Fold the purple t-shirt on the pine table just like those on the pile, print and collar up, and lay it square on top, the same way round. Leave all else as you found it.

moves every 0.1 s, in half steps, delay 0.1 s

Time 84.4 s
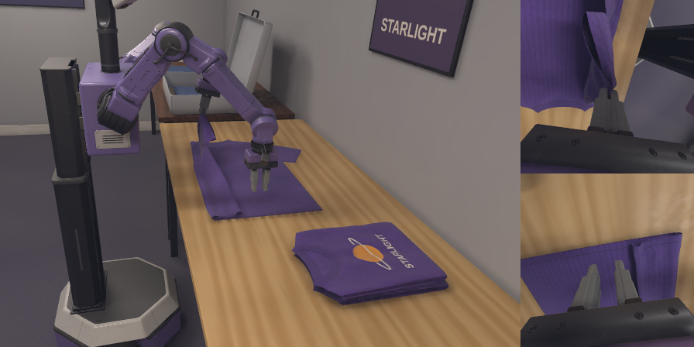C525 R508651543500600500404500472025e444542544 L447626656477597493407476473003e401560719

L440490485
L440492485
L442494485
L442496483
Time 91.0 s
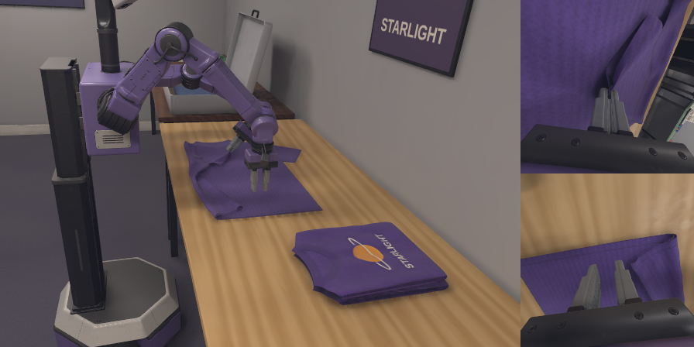C525 R508651543500600500404500472025e444542544 L476669664438576482426435479003e434596690

hold
hold
L500496504
L503492510500498500500
L504490514
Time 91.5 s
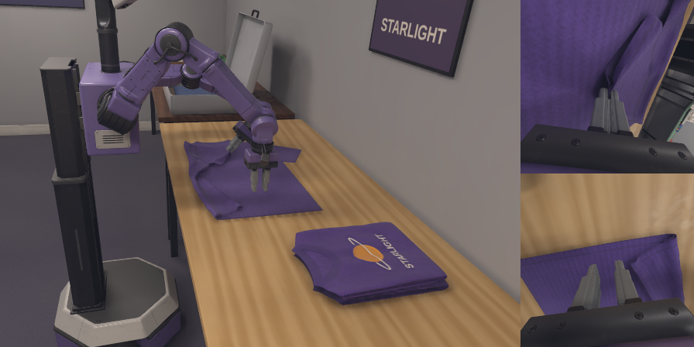C525 R508651543500600500404500472025e444542544 L476669664438576482426435479003e434596691

L506492515
L506494513
L506496513
L505498511
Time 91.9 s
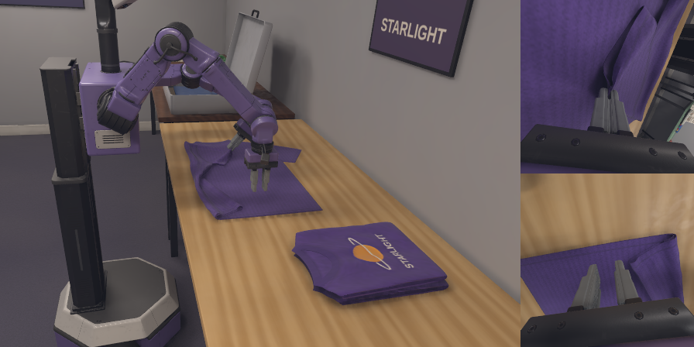C525 R508651543500600500404500472025e444542544 L477667666438577482427436479003e434596691

L508500513
L507502511
L509504511
L509504509
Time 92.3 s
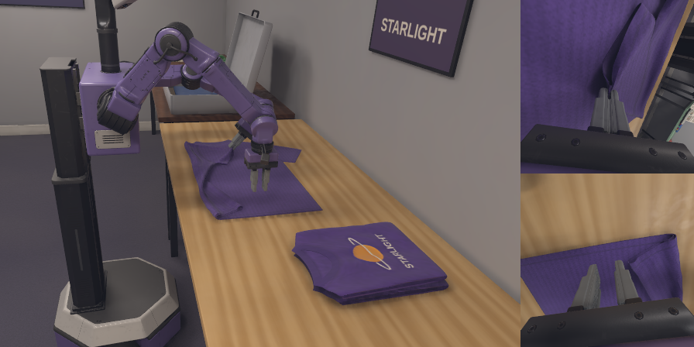C525 R508651543500600500404500472025e444542544 L478667668438576482427435479003e434597690

L509504509
L507504507
hold
hold
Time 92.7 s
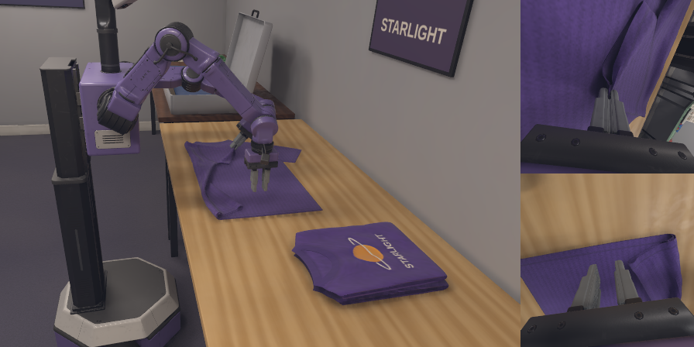C525 R508651543500600500404500472025e444542544 L480668670438576482427435479003e435599688

hold
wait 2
R479512509498500500519
R458524517
R442534523
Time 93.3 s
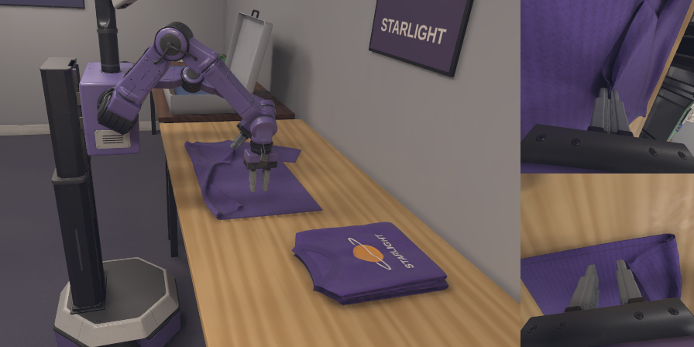C525 R506652544500600500404500472043e444542544 L480668670438576482427435479003e435599687

R442534523
R450534518
R457534515
R465536512
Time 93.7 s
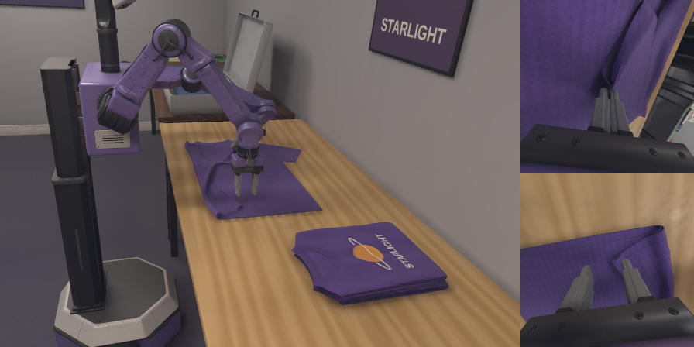C525 R497658548500600499404500472044e442540547 L480668670438576482427436479003e435599687

R473538509
R479540507
R486540504
R490538503
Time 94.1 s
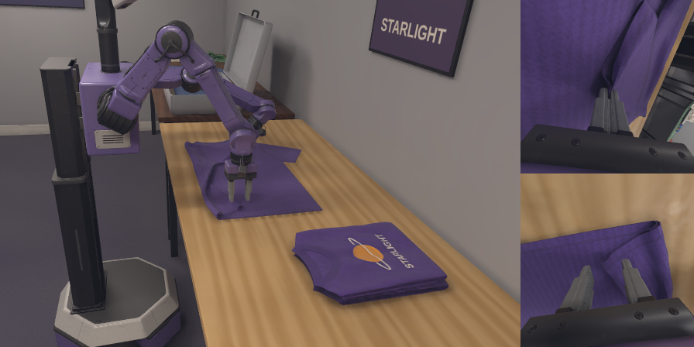C525 R492665549500600499404500472044e443541548 L480668670438576482427436479003e435599687

R494534503
R496526500
R498518500
R500512500
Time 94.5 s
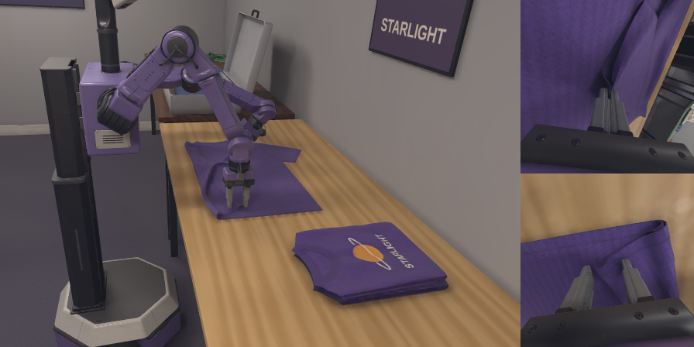C525 R491671550500600499404499472044e447544548 L480668670438576482427436479003e435599687

R500508500
R500506500
hold
hold
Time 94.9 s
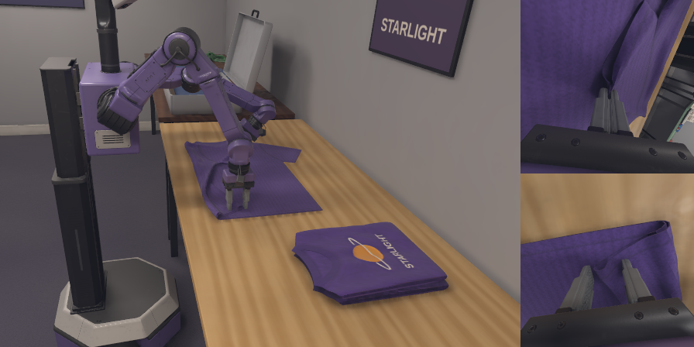C525 R491673550500600499404499472044e448545548 L480668670438576482427436479003e435599687

R500502500
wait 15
R498500500502500500497
R496500498502500500508
R496500498500500498497
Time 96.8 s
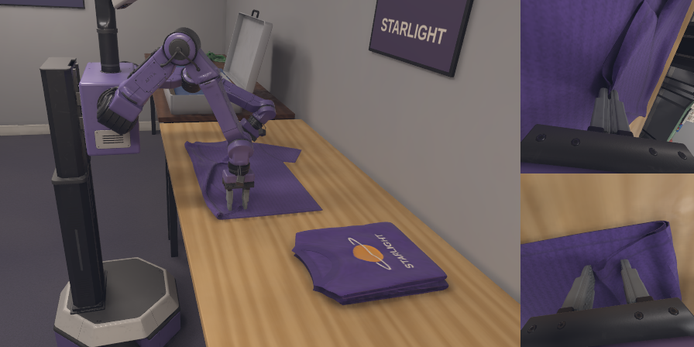C525 R491673550500600500404500472041e448545548 L480668670438576482427436479003e435599687

R496500498
R496500498500500500497
R496500498500500500500
R496502498500500500497
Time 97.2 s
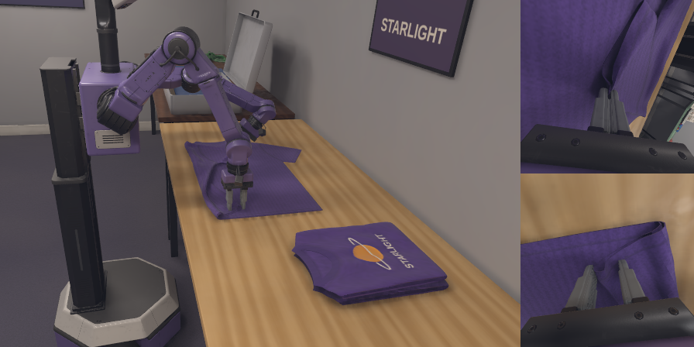C525 R490673549500600499404500472035e448545548 L480668670438576482427436479003e435599687

hold
R496500498500500500497
R496500498
R496500498500500500497
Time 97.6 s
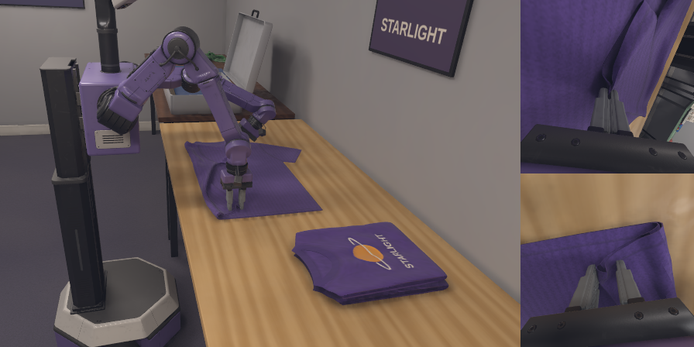C525 R489673549500600499404500472029e448545548 L480668670438576482427436479003e435599687

R496502498
R494500499500500500497
hold
R494500499500500500497
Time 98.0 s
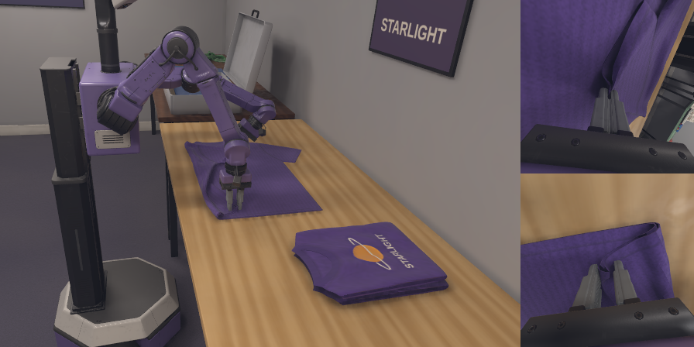C525 R488673549500600499404500472023e447544548 L480668670438576482427436479003e435599687

hold
R496502498500500500497
R496500498
R496500498500500500497
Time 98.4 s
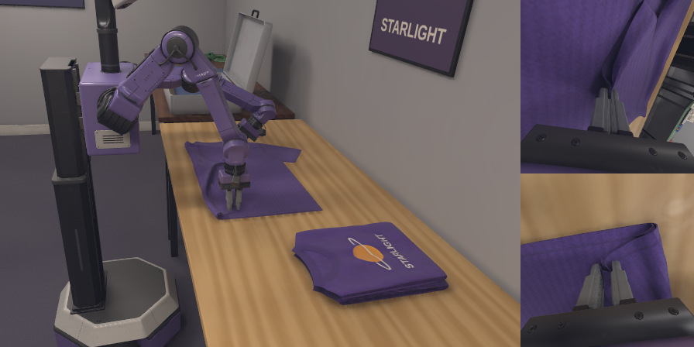C525 R488673549500600499404500472017e447544548 L480668670438576482427436479003e435599687

R496500498
R496502498500500500497
R496502498
R496500498500500500497
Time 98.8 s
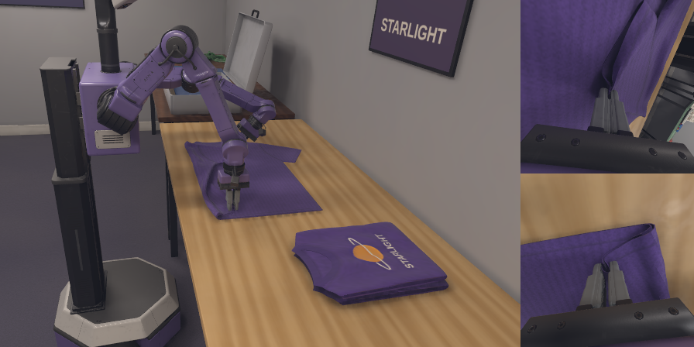C525 R487673548500600499404500472011e447544547 L480668670438576482427436479003e435599687

R494500499
R496500500500500500497
hold
hold
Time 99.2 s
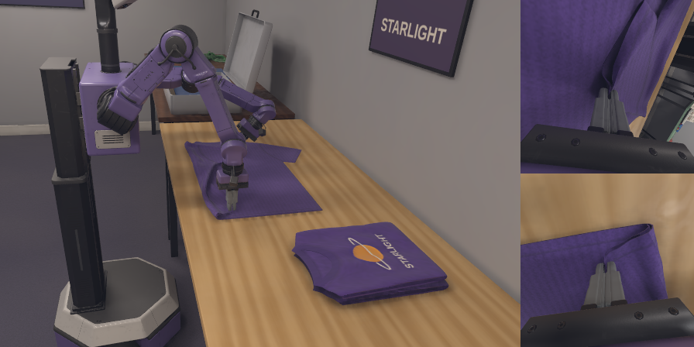C525 R486673548500600499404500472003e446544547 L480668670438576482427436479003e435599687

hold
R498492498500500502500
R496482496500500504504
R495474493499500508500
R495472491499500508500
R497476490497500510500
